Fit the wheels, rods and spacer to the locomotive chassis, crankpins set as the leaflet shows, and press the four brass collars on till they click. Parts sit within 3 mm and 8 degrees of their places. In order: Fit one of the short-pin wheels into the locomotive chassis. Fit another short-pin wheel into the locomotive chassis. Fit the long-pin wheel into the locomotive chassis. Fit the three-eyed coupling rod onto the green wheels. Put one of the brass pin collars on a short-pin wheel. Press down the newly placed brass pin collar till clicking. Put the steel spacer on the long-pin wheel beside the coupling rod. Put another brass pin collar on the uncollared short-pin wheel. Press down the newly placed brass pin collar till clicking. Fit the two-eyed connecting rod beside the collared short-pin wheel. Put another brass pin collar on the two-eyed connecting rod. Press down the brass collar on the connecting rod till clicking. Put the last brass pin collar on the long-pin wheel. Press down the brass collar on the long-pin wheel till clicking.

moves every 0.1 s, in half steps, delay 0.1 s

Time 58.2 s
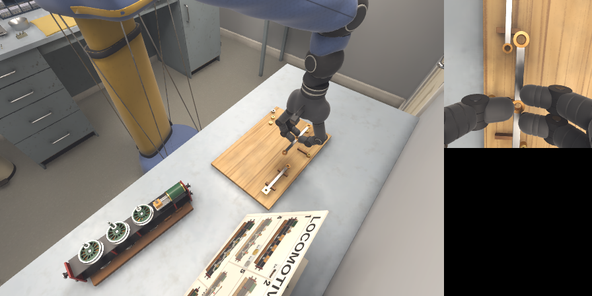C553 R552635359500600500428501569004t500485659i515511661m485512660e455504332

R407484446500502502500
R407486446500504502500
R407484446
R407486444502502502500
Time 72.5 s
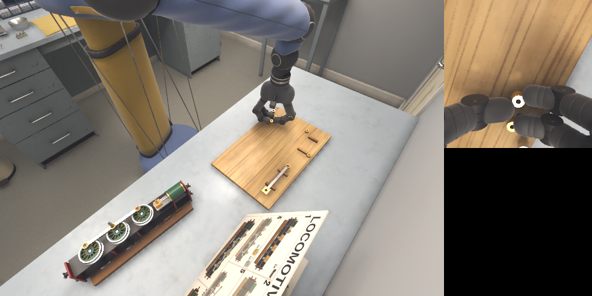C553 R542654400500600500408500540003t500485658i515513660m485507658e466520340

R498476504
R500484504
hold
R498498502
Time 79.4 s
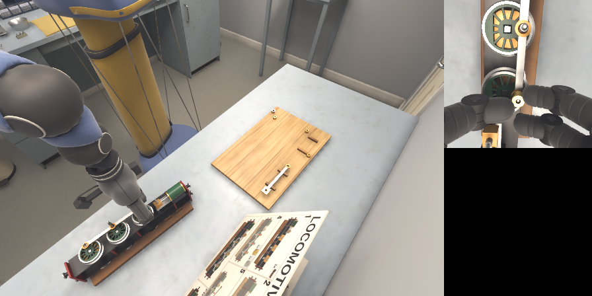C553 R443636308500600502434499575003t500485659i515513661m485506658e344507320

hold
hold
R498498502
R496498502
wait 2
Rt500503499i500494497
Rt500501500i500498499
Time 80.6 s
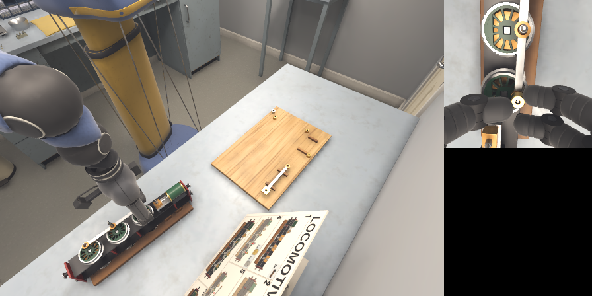C553 R443636308500600502434498575005t500483659i515514661m485507658e344507320

Rt500496500i500503500m500508501
Rt500499500m500507502
Rm500506502
hold
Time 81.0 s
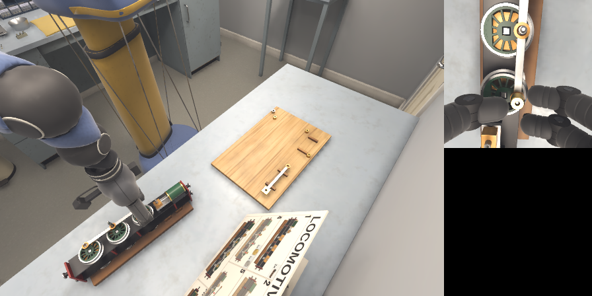C553 R443636308500600502434498575015t500479659i515518661m485515659e344507320

R500494504t500501500
R500486504
R498478504498500500500
R490476506
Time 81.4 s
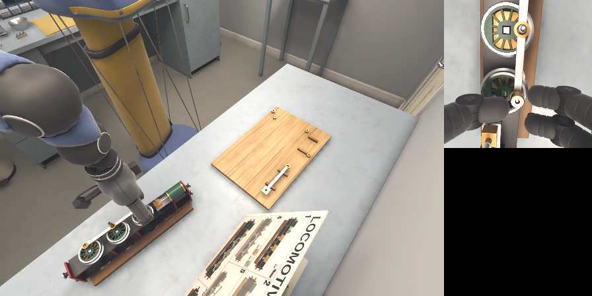C553 R443635308500600502434498575015t500480659i515518661m485518660e344507320

R484482509498500498500
R480492509
R482500509
R490504506
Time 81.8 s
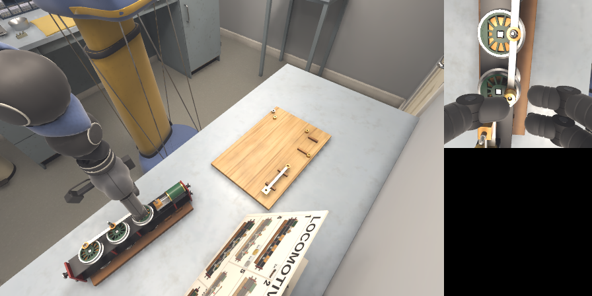C553 R440632309500600500434500575015t500480659i515518661m485518660e339507322

R496508502
R498510502
R498512502
R498520502t500499501
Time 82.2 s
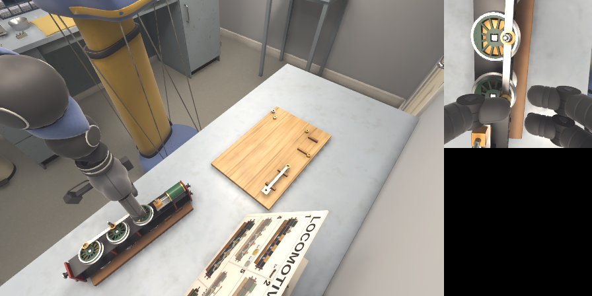C553 R439634309500600500434500575014t500481658i515518661m485518660e339507322

R498528504
R496526504t500498504
R494518506t500497506
R492506508t500496508
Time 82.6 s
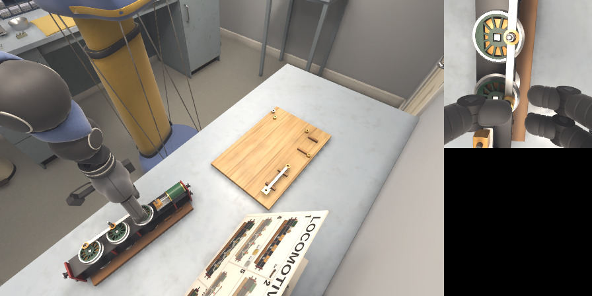C553 R440636309501600499434501575012t500483653i515518661m485518660e340507322

R492494508t500495509
R492486508t500495508
R496482506t500494506i500501499m500501500
R512486497t500495504
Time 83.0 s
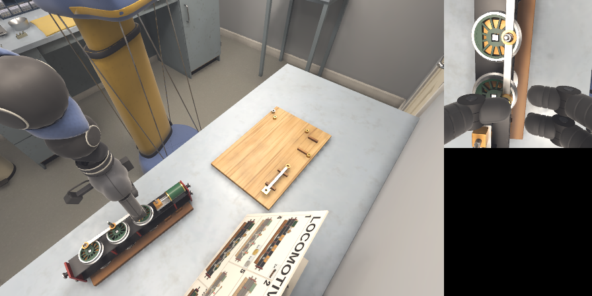C553 R439634309501600500434501575015t500481659i515518661m485518660e338507322

R526492493t500498501i500501500
R522502497t500502497
R508510502t500503496
R498512502
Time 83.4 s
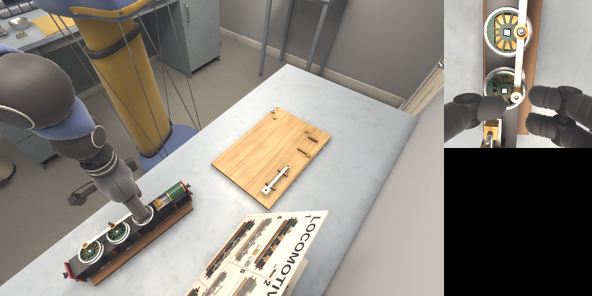C553 R443633308500600500434500575019t500477662i515519660m485519660e342507321

R498512502
hold
hold
hold
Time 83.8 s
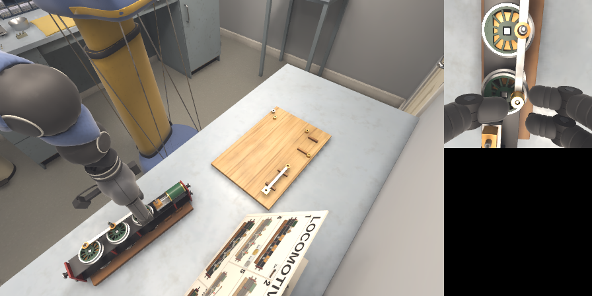C553 R443636308500600500434500575017t500480659i515519660m485519660e343508320

Rt500505500i500495500m500495500
hold
Ri500495500m500495500
Rt500499500i500495500m500495500
Ri500495500m500495500
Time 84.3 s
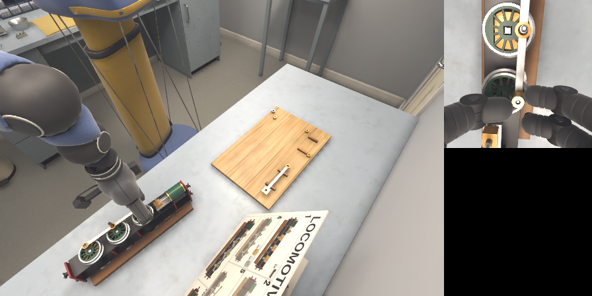C553 R443636308500600500434500575008t500484659i515515660m485514660e343508320

Ri500499500m500495500
Rt500501499i500499499m500500499
Rt500503498i500498498m500500499
Rt500505498i500496498m500499499
Rt500505498i500495498m500497499
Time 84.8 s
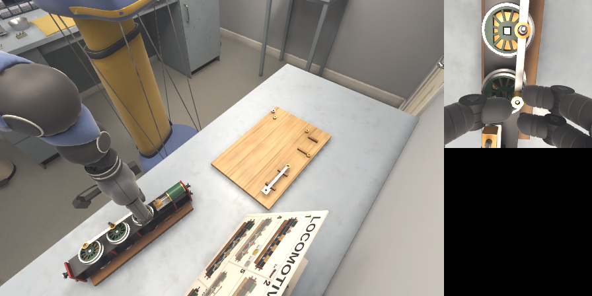C553 R443636308500600500434500575005t500483658i515513660m485510659e343508320

Rt500502499i500496498m500499499
R498492504
R498490504i500496498m500501500
Rt500502500
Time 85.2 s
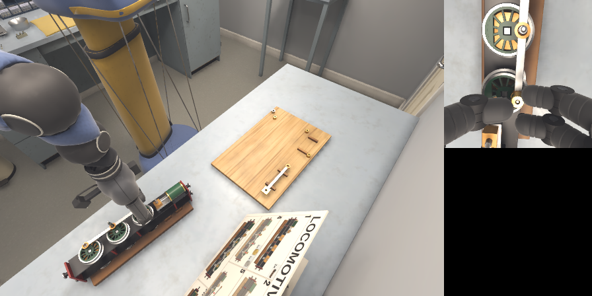C553 R443636308500600500434500575004t500484658i515512660m485508658e343508320

Rm500500501
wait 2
R500500502
R500504502i500497499
Rt500501500i500499500
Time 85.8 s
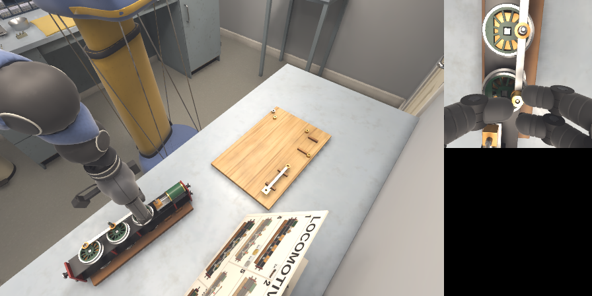C553 R443635308500600500434500575004t500484659i515513660m485509659e343508320

Rt500499500i500501500m500501500
R498502504t500497500i500502500m500503500
Rt500496500i500503500m500504500
Rt500495500i500505500m500505500
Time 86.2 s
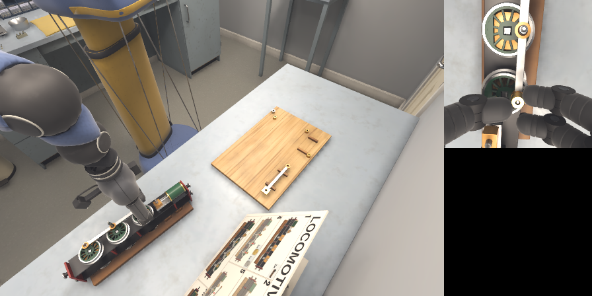C553 R443636308500600500434500575007t500482658i515514660m485510659e343508320

Rm500504500
Rt500499500m500505500
R500492504t500501500m500504501
R504480510498500500500
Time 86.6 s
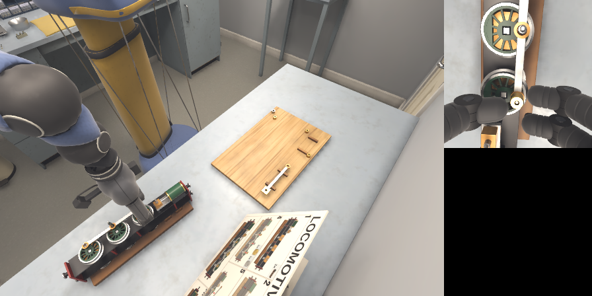C553 R443636308500600500434500575016t500479658i515518660m485516659e343508320

R511466518494500498500t500499500i500502500m500504501
R522460535484500493500
R533462553471500487500
R539474564459500482500
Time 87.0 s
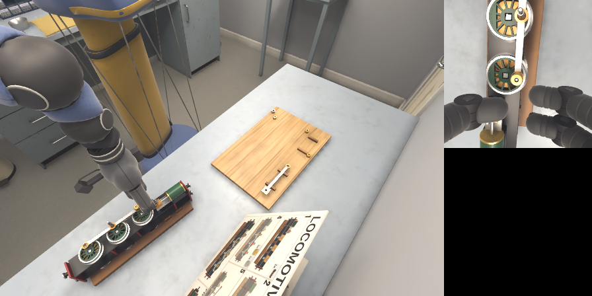C553 R447630313504600492434509575019t500479658i515520660m485520660e342507321

R541486570451500474500
R539496570451498470500
R539502566452498468500
R533506557461498472500
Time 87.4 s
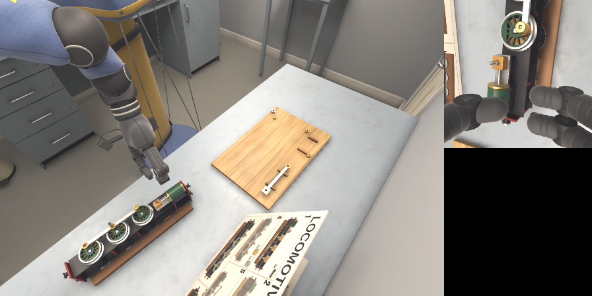C553 R456627326522589459439545565020t500478658i515520660m485520661e343508321

R520504539477498481500
R511500524489498488500
R507498518494498492500
R507500518494498494500
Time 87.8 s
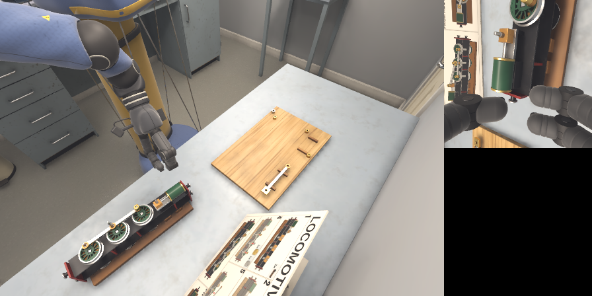C553 R461628332533578447445562556020t500478658i515520660m485520661e347511319

R509500518494498494500
R511498518494498492500
R511498518494498492500
R511498520496498492500
